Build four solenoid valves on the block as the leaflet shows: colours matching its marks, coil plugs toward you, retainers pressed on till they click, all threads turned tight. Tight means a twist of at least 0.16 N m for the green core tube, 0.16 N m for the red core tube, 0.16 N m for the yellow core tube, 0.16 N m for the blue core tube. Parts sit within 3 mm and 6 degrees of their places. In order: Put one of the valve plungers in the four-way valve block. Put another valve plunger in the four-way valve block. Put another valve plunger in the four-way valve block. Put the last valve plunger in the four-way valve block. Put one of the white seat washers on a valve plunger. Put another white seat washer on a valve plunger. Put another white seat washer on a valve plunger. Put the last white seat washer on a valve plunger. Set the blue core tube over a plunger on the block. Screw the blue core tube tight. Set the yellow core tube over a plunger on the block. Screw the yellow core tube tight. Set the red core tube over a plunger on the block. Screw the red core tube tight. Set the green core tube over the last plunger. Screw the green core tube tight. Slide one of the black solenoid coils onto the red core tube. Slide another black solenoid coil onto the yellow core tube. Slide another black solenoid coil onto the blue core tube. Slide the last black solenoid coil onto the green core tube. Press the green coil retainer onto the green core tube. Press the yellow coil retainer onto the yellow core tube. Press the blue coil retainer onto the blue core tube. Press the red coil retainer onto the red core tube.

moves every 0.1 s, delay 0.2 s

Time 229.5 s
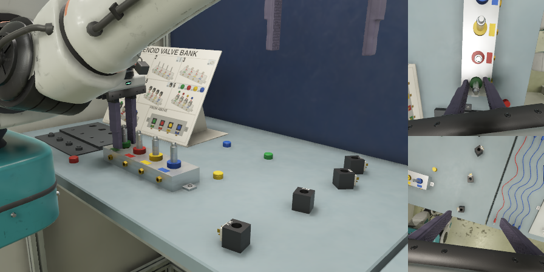C516 R539509395500600500580500440128e519476331 L447576495500600500463500407039e374500507

L500499500500446500500
L500500500499446500500e501495499
L500500500500447500500
L500500500500447500500
L500500500500446500500e500495499
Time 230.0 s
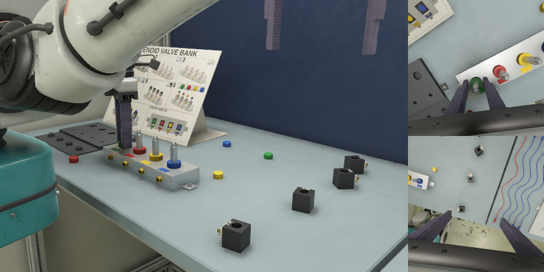C516 R539509395500600500580500440128e519476331 L447576495500600500560500420039e374497507

L500500500500446500500
L500500499500446500500
L500500500500446500500e500495499
L500500500500446499500
L500500500500447499500e500492498
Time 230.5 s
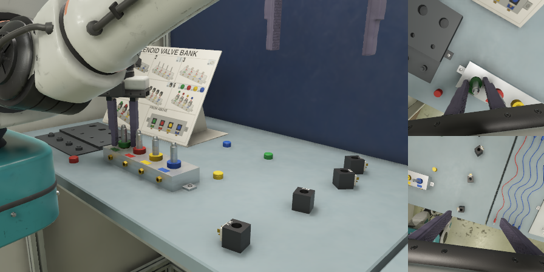C516 R539509395500600500580500440128e519476331 L447576495500600500600500509039e375495506

L499500500500447500500
L500499500500450500500
L500500500500468500500
hold
hold
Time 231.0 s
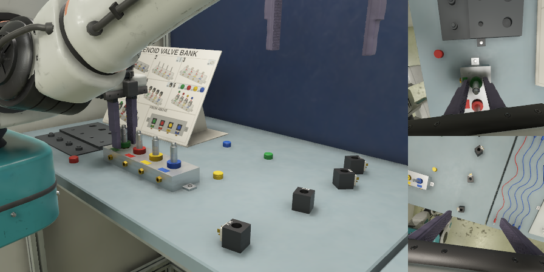C516 R539509395500600500580500440128e519476331 L447576495500600500557500582039e375492506

L500500500500500500461
hold
hold
hold
hold
hold
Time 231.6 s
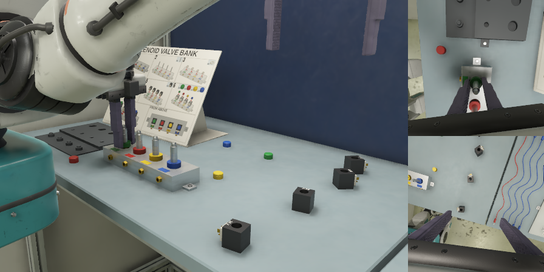C516 R539509395500600500580500440128e519476331 L447576495500600500556500583031e375492506

L500500500500504500500
L500500500500523500500e500500500
L500500500500543500500
L500500500500552500500
L500500500500553500500e499507502
L500500500500554500500
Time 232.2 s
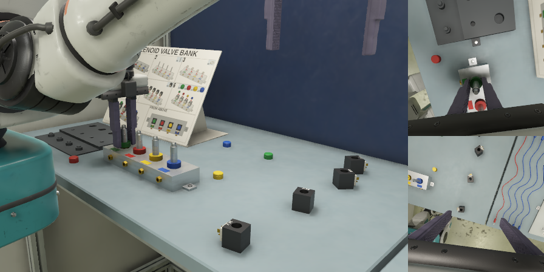C516 R539509395500600500580500440128e519476331 L447576495500600500586500551031e374494506

L500500500500554500500e500504501
L500500500500554500500
L500500500500554500500
L500500500500554500500e499504501
L500500500500554500500
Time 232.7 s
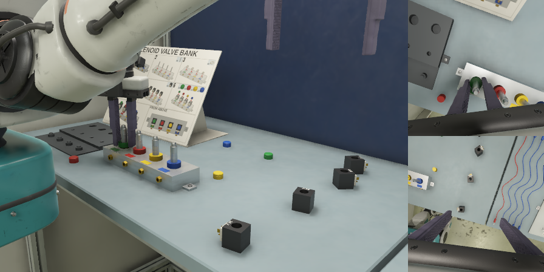C516 R539509395500600500580500440128e519476331 L447576495500600500589500454031e374497507

L500500500500554500500
L500500500500554500500e501503500
L500500500500554500500
L500500500500553500500
L500500500500553500500e502502500
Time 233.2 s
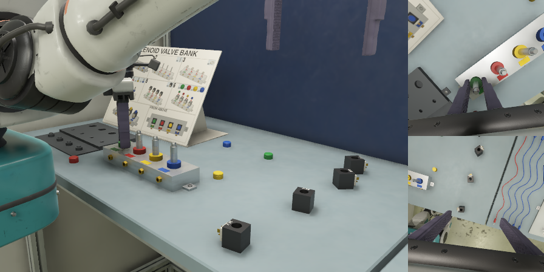C516 R539509395500600500580500440128e519476331 L447576495500600500508500400031e374499507

L500500500500554500500
L500500500500554500500
L500500500500554500500e502502500
L500500500500554500500
L500500500500554500500
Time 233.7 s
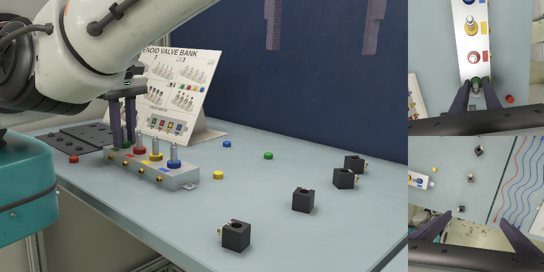C516 R539509395500600500580500440128e519476331 L447576495500600500420500440031e373501508

L500500500500554500500
L500500500500554500500e500500500
L500500500500554500500
L500500500500554500500
L500500500500554500500
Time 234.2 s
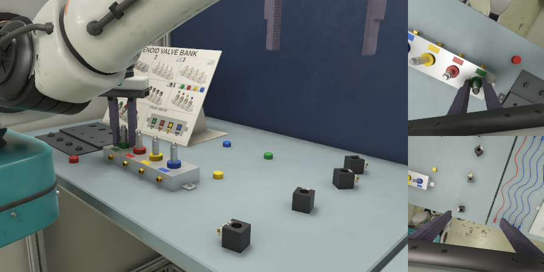C516 R539509395500600500580500440128e519476331 L447576495500600500407500537031e374502508

L500500500500554500500e500501500
L500500500500554500500
L500500500500550500500
L500500500500531500500
L500500500500511500500
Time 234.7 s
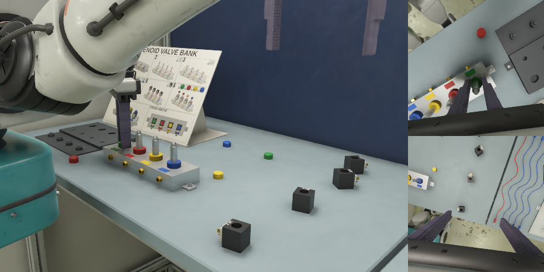C516 R539509395500600500580500440128e519476331 L447576495500600500482500598031e373504508

hold
hold
L500500500500500500510
L500500500500500500508
hold
hold
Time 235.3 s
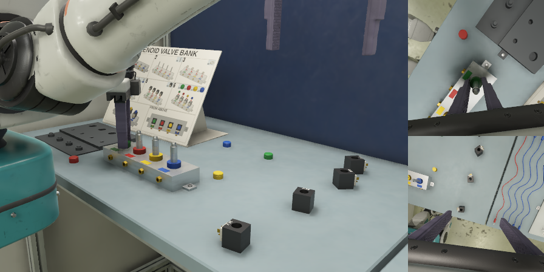C516 R539509395500600500580500440128e519476331 L447576495500600500500500600031e373505508

L500500500500496500500
L500500500500477500500e499497500
L500500500500457500500
L500500500500447500500e499497500
L500500500500445500500
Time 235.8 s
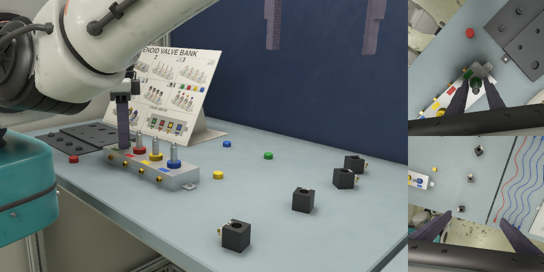C516 R539509395500600500580500440128e519476331 L447576495500600500467500594039e373504508

L500500500500445500500e501494499
L500500500500445500500
L500500500501444500500
L500500500500444500500
L500500500500445500500e502495499
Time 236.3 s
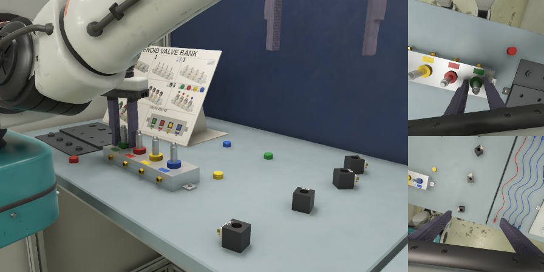C516 R539509395500600500580500440128e519476331 L447576495500600500402500519039e373502508

L500500500500445500500
L500500500500445500500
L500500500500445500500e499497500
L500500500500445500500
L500500499500445500500e501495499
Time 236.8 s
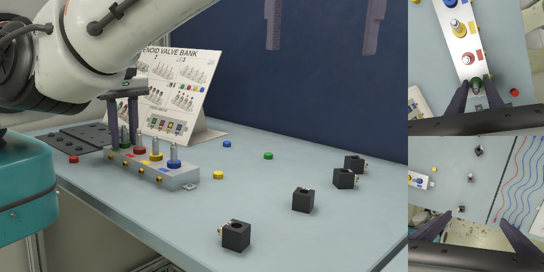C516 R539509395500600500580500440128e519476331 L447577495500600500434500425039e374501508

L500500500500445500500
L500499500500445500500
L500500500500445500500e501495499
L500500500500445500500
L500500500500445500500e500494499
